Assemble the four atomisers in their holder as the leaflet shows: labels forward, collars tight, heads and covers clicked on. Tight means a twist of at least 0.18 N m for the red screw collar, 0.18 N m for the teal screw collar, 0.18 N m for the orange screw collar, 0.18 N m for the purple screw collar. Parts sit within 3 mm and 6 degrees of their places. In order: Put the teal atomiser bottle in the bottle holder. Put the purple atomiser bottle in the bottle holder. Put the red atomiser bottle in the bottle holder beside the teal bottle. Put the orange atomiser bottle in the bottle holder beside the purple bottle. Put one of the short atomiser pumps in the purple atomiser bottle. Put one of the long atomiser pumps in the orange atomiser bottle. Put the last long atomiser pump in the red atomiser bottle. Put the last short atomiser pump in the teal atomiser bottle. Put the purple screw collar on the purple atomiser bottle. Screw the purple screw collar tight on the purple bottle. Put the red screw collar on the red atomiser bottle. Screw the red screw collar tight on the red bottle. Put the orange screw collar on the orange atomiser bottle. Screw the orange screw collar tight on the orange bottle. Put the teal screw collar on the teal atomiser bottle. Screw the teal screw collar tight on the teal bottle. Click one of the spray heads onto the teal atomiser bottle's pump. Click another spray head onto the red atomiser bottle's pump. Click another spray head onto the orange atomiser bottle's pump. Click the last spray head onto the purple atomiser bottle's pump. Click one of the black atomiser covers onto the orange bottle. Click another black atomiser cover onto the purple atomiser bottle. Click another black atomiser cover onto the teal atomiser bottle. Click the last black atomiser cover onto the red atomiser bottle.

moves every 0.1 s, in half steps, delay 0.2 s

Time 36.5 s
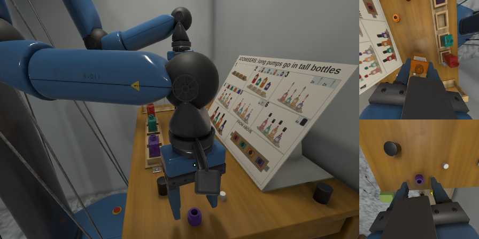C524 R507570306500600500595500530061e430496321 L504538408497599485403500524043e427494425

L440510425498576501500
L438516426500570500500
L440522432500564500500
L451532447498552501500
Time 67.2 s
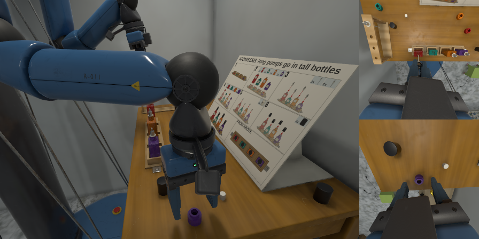C524 R507570306500600500595500530061e430496321 L472521415516599500501500400011e390496431

L500540500
L500552500
L500558500
L500558500
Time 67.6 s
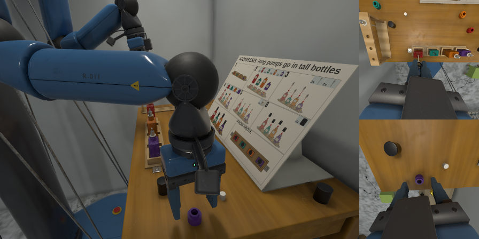C524 R507570306500600500595500530061e430496321 L472527415516599500501500400011e389495432

L500554500
L497550500
L497544500
L500536500
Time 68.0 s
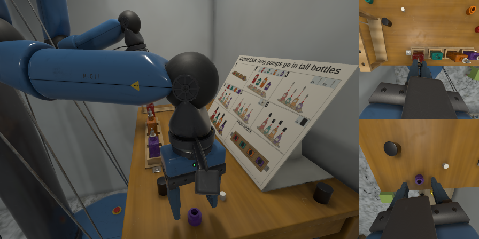C524 R507570306500600500595500530061e430496321 L471540415516599500501500400011e385495432

L500528500
L500520500
L500512500
L500506500
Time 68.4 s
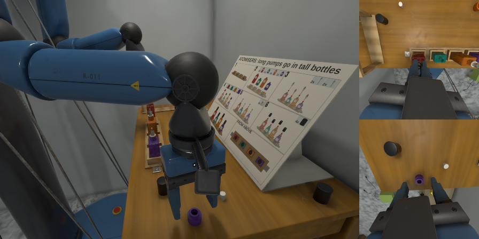C524 R507570306500600500595500530061e430496321 L471548415516599500501500400011e384494433

hold
hold
L500498500500500500515
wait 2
L500500500
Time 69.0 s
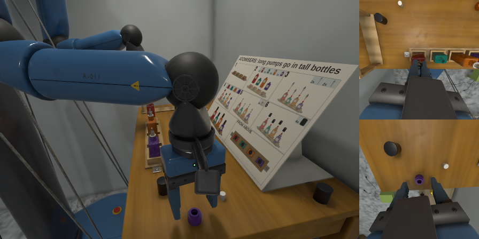C524 R507570306500600500595500530061e430496321 L471549415516599500501500400011e384494433

hold
hold
L500496500
L500480500
L500464503
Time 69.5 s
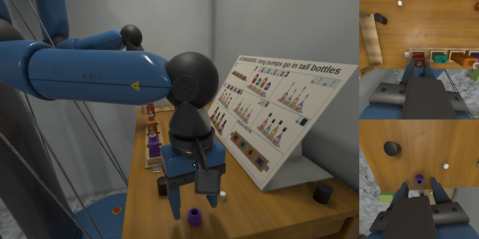C524 R507570306500600500595500530061e430496321 L471549415516599500501500400026e384494433

L505456514
L512456529
L520462553
L527468575500502500500
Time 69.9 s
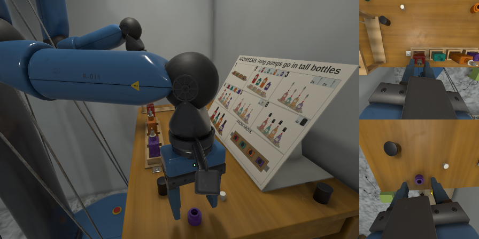C524 R507570306500600500595500530061e430496321 L472542416516599500501500400026e385494432

L535474592
L537478600
L538484605501502502500
L538492605
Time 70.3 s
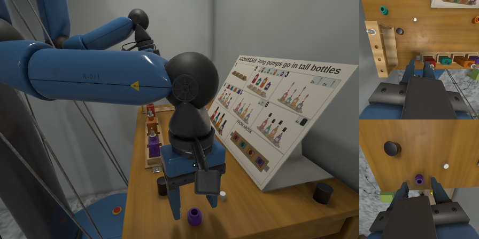C524 R507570306500600500595500530061e430496321 L478535432517599499500499400026e391496427

L538504599
L535512592
L530522575502502499500
L523528556
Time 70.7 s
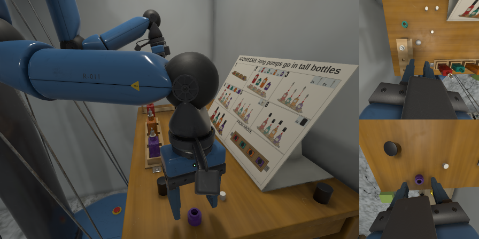C524 R507570306500600500595500530061e430496321 L486533454516599499499499400026e405497428

L513532530503500500500
L504530512
L500518503
L500504500
